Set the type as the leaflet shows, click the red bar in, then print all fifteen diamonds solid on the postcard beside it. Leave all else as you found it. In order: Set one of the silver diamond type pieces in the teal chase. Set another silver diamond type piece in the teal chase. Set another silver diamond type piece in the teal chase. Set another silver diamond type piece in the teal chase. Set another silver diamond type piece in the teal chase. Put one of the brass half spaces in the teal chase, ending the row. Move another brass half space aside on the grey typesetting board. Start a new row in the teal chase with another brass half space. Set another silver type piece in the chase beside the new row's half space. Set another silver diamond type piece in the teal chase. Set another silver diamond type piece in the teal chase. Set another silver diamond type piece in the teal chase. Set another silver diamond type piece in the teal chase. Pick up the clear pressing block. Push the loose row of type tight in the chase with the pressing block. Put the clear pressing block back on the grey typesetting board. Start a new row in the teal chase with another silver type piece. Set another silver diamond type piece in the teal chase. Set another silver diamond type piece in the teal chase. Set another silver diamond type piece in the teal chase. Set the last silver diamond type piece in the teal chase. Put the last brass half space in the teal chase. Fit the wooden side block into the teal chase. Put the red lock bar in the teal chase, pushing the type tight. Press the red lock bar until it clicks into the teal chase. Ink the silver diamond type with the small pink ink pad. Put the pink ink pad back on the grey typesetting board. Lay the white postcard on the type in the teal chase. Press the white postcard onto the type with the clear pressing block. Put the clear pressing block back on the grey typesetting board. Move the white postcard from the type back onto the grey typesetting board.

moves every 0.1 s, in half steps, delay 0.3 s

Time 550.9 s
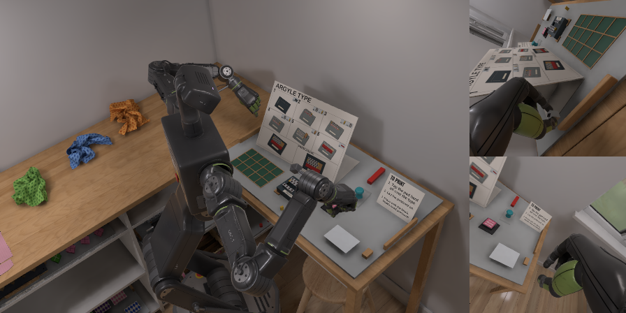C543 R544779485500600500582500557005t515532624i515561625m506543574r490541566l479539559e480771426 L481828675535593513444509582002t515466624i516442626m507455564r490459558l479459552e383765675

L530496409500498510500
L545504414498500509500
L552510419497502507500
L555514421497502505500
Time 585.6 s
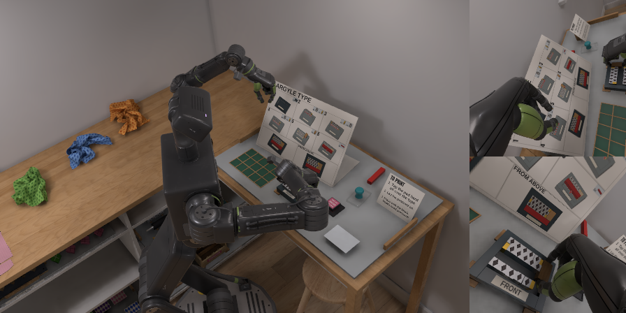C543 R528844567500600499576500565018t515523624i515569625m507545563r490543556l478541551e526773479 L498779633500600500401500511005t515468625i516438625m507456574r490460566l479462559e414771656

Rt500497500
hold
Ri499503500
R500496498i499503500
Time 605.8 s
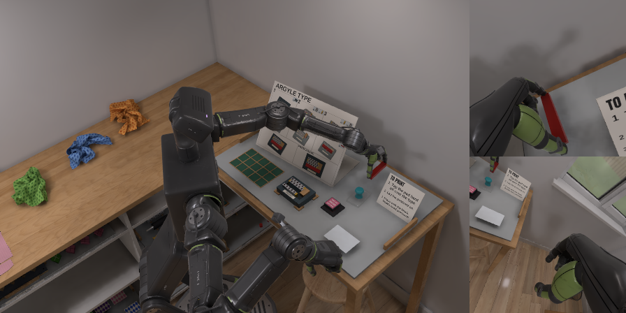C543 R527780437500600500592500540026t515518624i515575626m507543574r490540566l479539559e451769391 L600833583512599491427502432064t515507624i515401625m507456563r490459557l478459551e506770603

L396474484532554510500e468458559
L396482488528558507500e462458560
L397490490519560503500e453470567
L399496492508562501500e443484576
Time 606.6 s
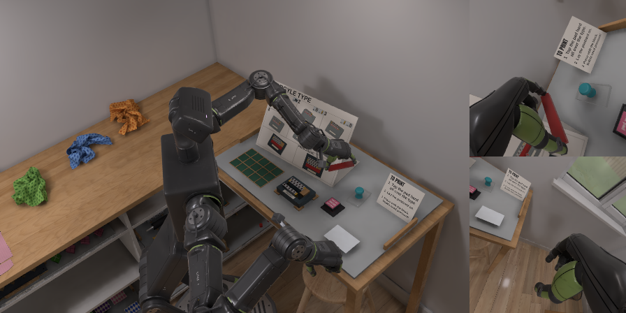C543 R527780437500600500592500540026t515518624i515575626m507543574r490540566l479539559e452770391 L559819575512597522401512502064t515507624i515401625m507455562r490458556l478458551e488755632

L410512498477558518500
L409518494474556523500
L407526491474550527500
L408534488478544526500
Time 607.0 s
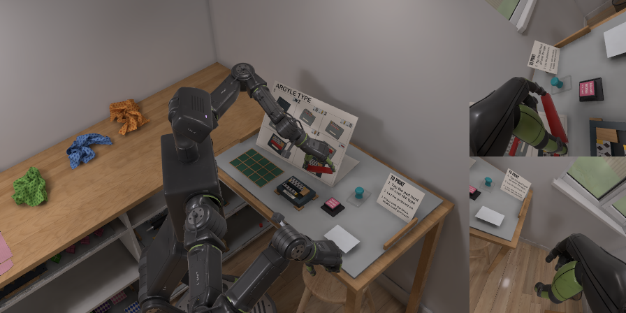C543 R527780437500600500592500540026t515518624i515575626m507543574r490540566l479539559e452769391 L540821574511599506410507544064t515507624i515401625m507455562r490458556l478458551e470756646

L422542484484534521500
L441548478487524517500e504522499
L465548478492514512500
L486540480
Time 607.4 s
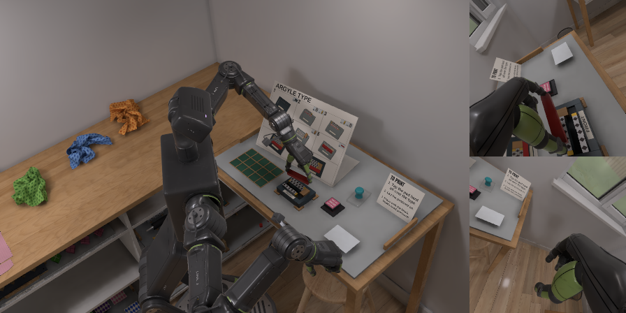C543 R527780437500600500592500540026t515518624i515575626m507543574r490540566l479539559e452769391 L520828571492599490430501571064t515507624i515401625m507455562r490458556l478458551e462759651

L496522489
hold
Lt502466501r499499500
hold
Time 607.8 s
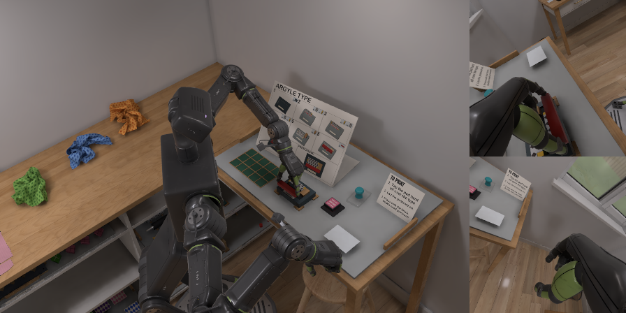C543 R527780437500600500592500540026t515518624i515575626m507543574r490540566l479539559e452769391 L514837567484598487436500577064t515507624i515401625m507455562r490458556l478458551e466762649

L498500502
L500504502
L500510502
L498512500
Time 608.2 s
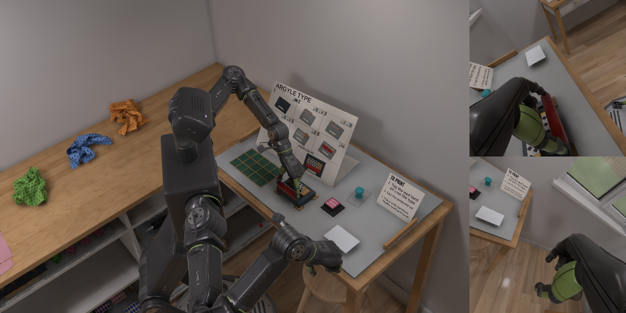C543 R527780437500600500592500540026t515518624i515575626m507543574r490540566l479539559e452769391 L514838567484598487436500577064t516507624i515401625m507455562r490457556l478458551e466763649

L498510502
L501506504
L505502505
L505498507
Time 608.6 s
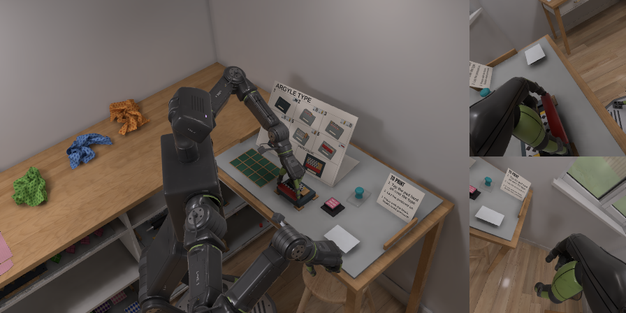C543 R527780437500600500592500540026t515518624i515575626m507543574r490540566l479539559e452769391 L514840567484598487436500577064t516507624i515401625m507455562r490457556l478458551e466763649

L506496509
L506498511
L506498513
L506498513
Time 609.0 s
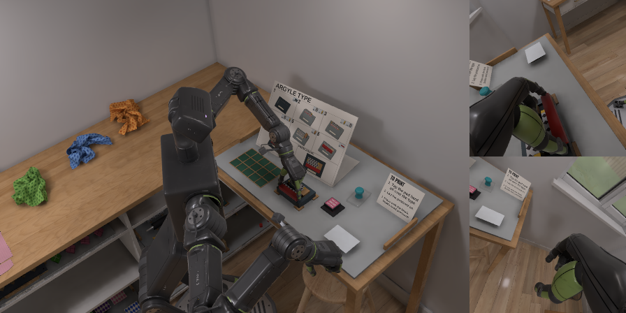C543 R527780437500600500592500540026t515518624i515575626m507543574r490540566l479539559e452769391 L515841568484598487436500577064t516507624i515401625m507455562r490457556l478458551e466764649

L508498511
L506498509
L505498507
L503498506
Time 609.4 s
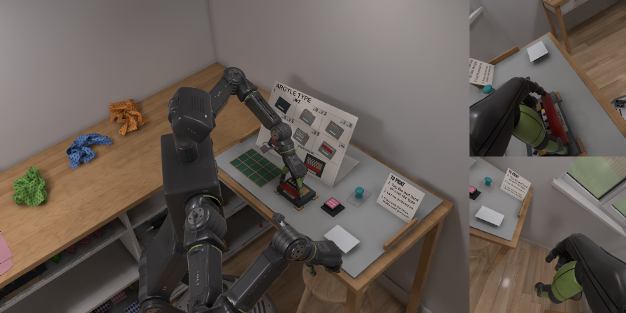C543 R527780437500600500592500540026t515518624i515575626m507543574r490540566l479539559e452769391 L517841570484598487436500577064t516507624i515401625m507455562r490457556l478458551e466764649

L503498504
L498498502
L496500501
L496504501
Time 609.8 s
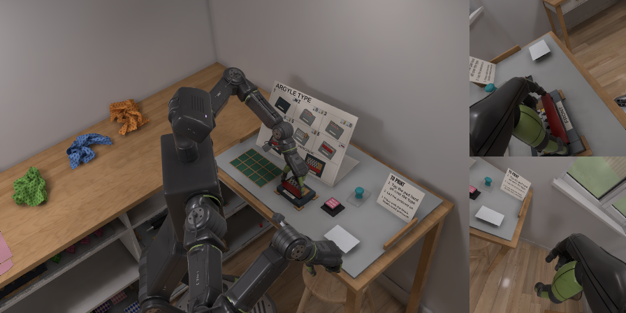C543 R527780437500600500592500540026t515518624i515575626m507543574r490540566l479539559e452769391 L518841571484598487436500577064t516507624i515401625m507455562r490457556l478458551e466765649

L496506501
L498508500
L498508500
L498506500
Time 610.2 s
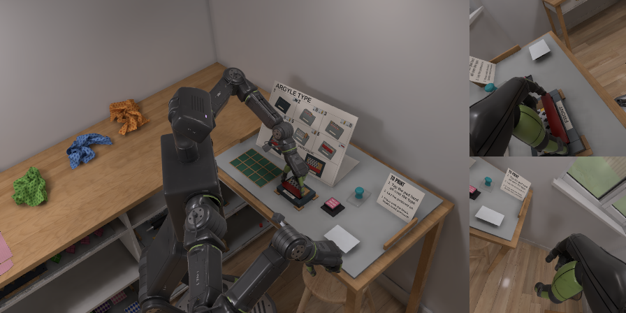C543 R527780437500600500592500540026t515518624i515575626m507543574r490540566l479539559e452769391 L518841571484598487436500577064t516507624i515401625m507455562r490457556l478458551e466765649

L498504500
hold
hold
hold
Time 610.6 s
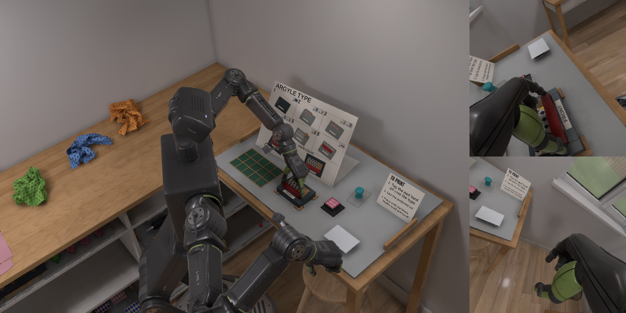C543 R527780437500600500592500540026t515518624i515575626m507543574r490540566l479539559e452769391 L518843571484598487436500577064t516507624i516401625m507455562r490457556l478458551e466766649

Lt500483502i500516502
Lt499500500i501500500
Lt500502500i500498500
Lt500504499i500497499
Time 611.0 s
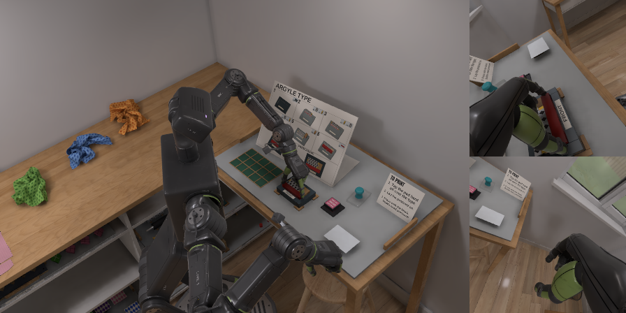C543 R527780437500600500592500540026t515518624i515575626m507543574r490540566l479539559e452769391 L518843571484598487436500577064t516507624i515401625m507455562r490457556l478458551e466766649

Lt501504499i500495499m500501503r500501502l500501501
Lt500503499m500501507r500501504l501503503
Lt500501500m500501509l500501504
Lr500501506l501501503
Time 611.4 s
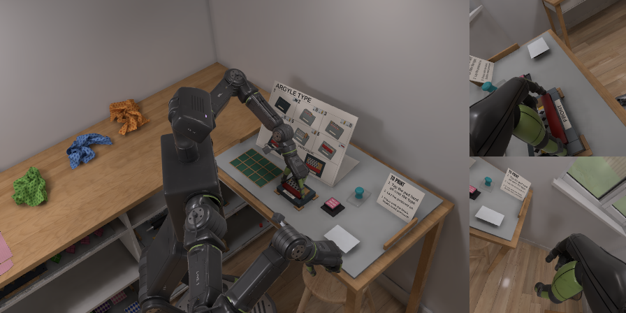C543 R527780437500600500592500540026t515518624i515575626m507543574r490540566l479539559e452769391 L518843571484598487436500577069t515511623i516398625m507455562r490457556l478458551e466766649

Lm500500505l501501506
Lr500501505
L496496501507500493500r500500502e506476497
L490490500517502481500r500500502
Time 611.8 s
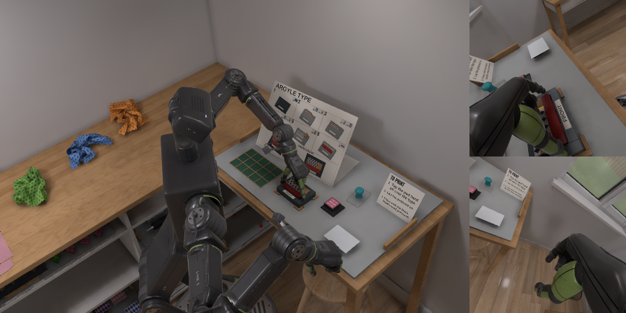C543 R527780437500600500592500540026t515518624i515575626m507543574r490540566l479539559e452769391 L518843571484598487436500577073t515513623i516394624m507457572r490459562l478460555e466766649

L489484496524502473500e493486505
L491482496516500479500e489506506
L498482498t499496501i499504501e492508503
Re504504501 L500488502t499488502i499512502e493504505
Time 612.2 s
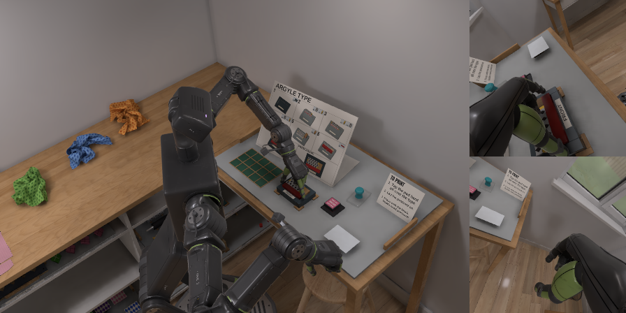C543 R528780437500600500592500540026t515518624i515575626m507543574r490540566l479539559e452769391 L518842571493600495437500578072t515513623i516394624m507457574r490459566l479461559e466762649

L498496502500500500500t500489501i500515501e498504500
Lt500487500i500514500
Lt500490500i500511500
Lt500490500
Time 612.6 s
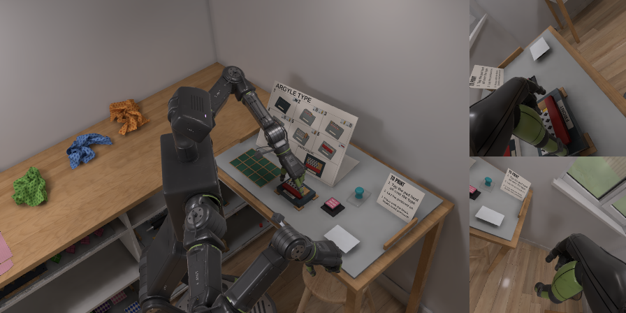C543 R527780437500600500592500540026t515518624i515575626m507543574r490540566l479539559e452770391 L518840571500600500437500577060t515505625i515403625m507457574r490459566l479461559e465764650

hold
Lt500494500i500506500r500500499
Lt500499500i500501500r500501500
L498504502i500499500
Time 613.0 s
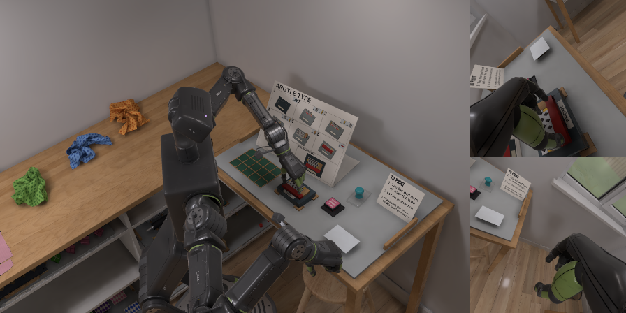C543 R527780437500600500592500540026t515518624i515575626m507543574r490540566l479539559e452770391 L518840571500600500437500577040t515492625i515416625m507457574r490459566l479461559e465763650

L498510502
L498514500
L498516500
L498518502
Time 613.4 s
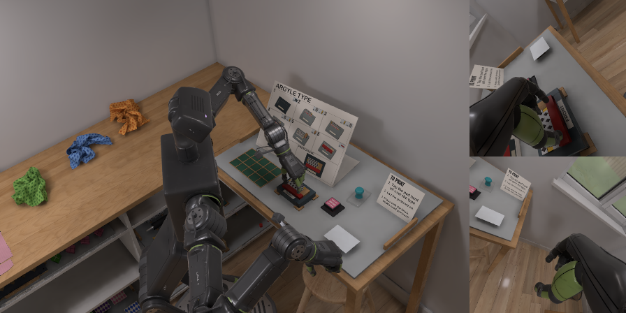C543 R527780437500600500592500540026t515518624i515575626m507543574r490540566l479539559e452770391 L518840571500600500437500577037t515490625i515417625m507457574r490460566l479461559e465764650

L496526503
L497528505t500498500
Lt500497500i500497500
Lt501496500
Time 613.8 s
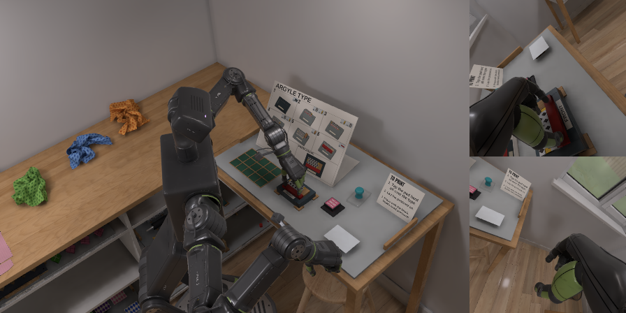C543 R527780437500600500592500540026t515518624i515575626m507543574r490540566l479539559e452770391 L518842570501600499437501577039t515492624i515418625m507457574r490460566l479461559e466765649

Lt501495500i501496500
Li501495501
Lt501494501
Lt501494501
L495516505t501493501i501494501
L497504505t501495500i501493500
L498494502t501496500i501493500
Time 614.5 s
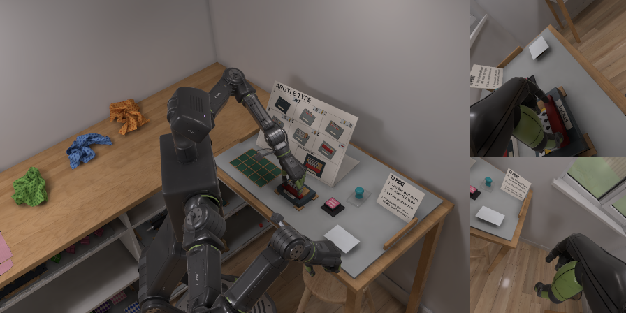C543 R527780437500600500592500540026t515518624i515575626m507543574r490540566l479539559e452770391 L518842570501600500437501577039t515492624i515419625m507457574r490460566l479461559e466765649

L498486500
L498484500t500503500i499500500
Lt499504500i499503500
Li499504500
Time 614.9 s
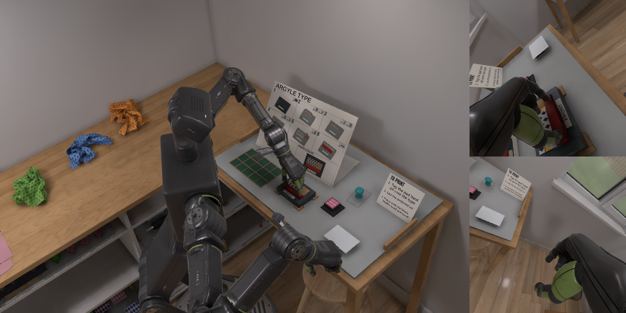C543 R527780437500600500592500540026t515518624i515575626m507543574r490540566l479539559e452770391 L518842571500600500436500577037t516487624i516413626m507457574r490460566l479461559e465765650

hold
Lt500501500
hold
hold
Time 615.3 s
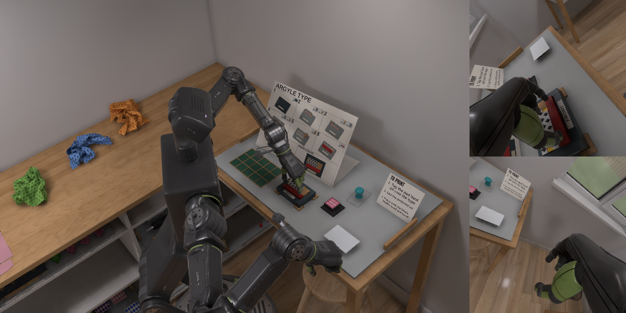C543 R527780437500600500592500540026t515518624i515575626m507543574r490540566l479539559e452770391 L518840571500600500437500577040t515490625i515415626m507457574r490460566l479461559e465764650

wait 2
L509482496
L523468490
L553472476t501493500i501507500r500499499e548476473
L579484463t500498500i500503500r500499500e573478454
L599496453t501490499i501510499m500500499r500500499l500499499
